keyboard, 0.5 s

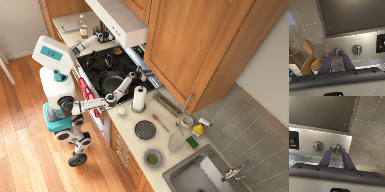R 236 1291 1308, 82 25 51, 53 0 -85, 40. L -108 1293 1853, 82 25 52, 53 0 -85, 39. Base. Camera 1473, 9 78 62, 99 -11 0

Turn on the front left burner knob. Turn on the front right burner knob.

R> d6 f2 w3 x40 L> d6 f2 w3 x39
